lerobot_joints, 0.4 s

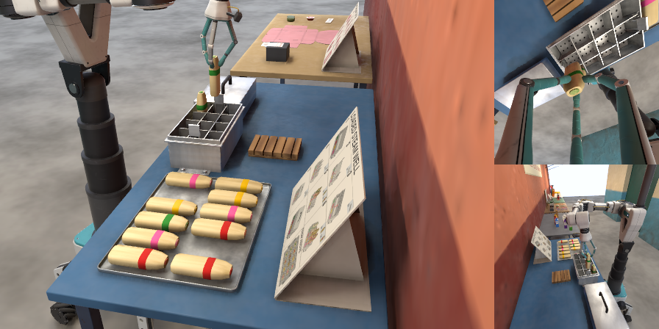R joints 95 -6 -92 81 -77 91 42, 347 218 264, -14 -3 -99, -70 -71 13, 25, tips 0 -19 198, 16 9 199, -17 9 199. Torso joints 430. Base. Camera 1106 -1009 689, -41 77 -49, 89 46 -1
{"j1.pos": 95.2, "j2.pos": -6.1, "j3.pos": -91.7, "j4.pos": 81.1, "j5.pos": -77.0, "j6.pos": 91.0, "j7.pos": 42.0, "grip.pos": 14, "thumb_x.pos": 0.0, "thumb_y.pos": -19.5, "thumb_z.pos": 198.2, "index_x.pos": 16.1, "index_y.pos": 9.1, "index_z.pos": 198.5, "middle_x.pos": -16.5, "middle_y.pos": 9.1, "middle_z.pos": 198.9, "t1.pos": 430.0, "forward.pos": 0.0, "left.pos": 0.0, "turn_left.pos": 0.0}

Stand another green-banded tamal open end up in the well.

{"j1.pos": 89.9, "j2.pos": -6.3, "j3.pos": -96.7, "j4.pos": 81.5, "j5.pos": -82.4, "j6.pos": 85.6, "j7.pos": 41.0, "grip.pos": 6, "thumb_x.pos": 0.0, "thumb_y.pos": -7.5, "thumb_z.pos": 194.5, "index_x.pos": -0.2, "index_y.pos": 0.4, "index_z.pos": 192.4, "middle_x.pos": 0.6, "middle_y.pos": -1.5, "middle_z.pos": 191.9, "t1.pos": 429.9, "forward.pos": 0.0, "left.pos": 0.2, "turn_left.pos": 0.0}
